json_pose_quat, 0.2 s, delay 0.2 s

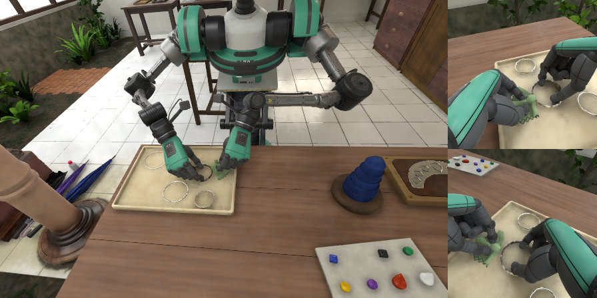R 560 -126 21, -12 48 -87, 97 22 -1, 16, tips 15 25 124, 15 68 125, 6 43 75, -10 40 66, -22 39 59. L 536 -66 23, 5 -50 -86, -100 -8 -1, 0, tips 15 -43 123, 16 -59 124, 7 -45 62, -10 -43 56, -22 -42 51. Base. Camera 951 39 515, -70 -14 -70, -11 99 -9
{"right": {"position": [0.560, -0.126, 0.021], "rotation": [0.200, -0.603, -0.756, -0.155], "gripper": 0.016, "thumb": [0.015, 0.025, 0.124], "index": [0.015, 0.068, 0.125], "middle": [0.006, 0.043, 0.075], "ring": [-0.010, 0.040, 0.066], "little": [-0.022, 0.039, 0.059]}, "left": {"position": [0.536, -0.066, 0.023], "rotation": [0.174, 0.709, -0.655, 0.193], "gripper": 0.000, "thumb": [0.015, -0.043, 0.123], "index": [0.016, -0.059, 0.124], "middle": [0.007, -0.045, 0.062], "ring": [-0.010, -0.043, 0.056], "little": [-0.022, -0.042, 0.051]}, "base": [0.000, 0.000, 0.000]}

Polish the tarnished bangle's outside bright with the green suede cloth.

{"right": {"position": [0.557, -0.115, 0.018], "gripper": 0.017, "index": [0.015, 0.069, 0.125], "ring": [-0.009, 0.040, 0.066], "little": [-0.021, 0.039, 0.059]}, "left": {"position": [0.543, -0.075, 0.021], "rotation": [0.177, 0.700, -0.665, 0.191], "thumb": [0.017, -0.051, 0.120], "index": [0.017, -0.051, 0.122], "ring": [-0.011, -0.043, 0.056], "little": [-0.022, -0.042, 0.050]}}
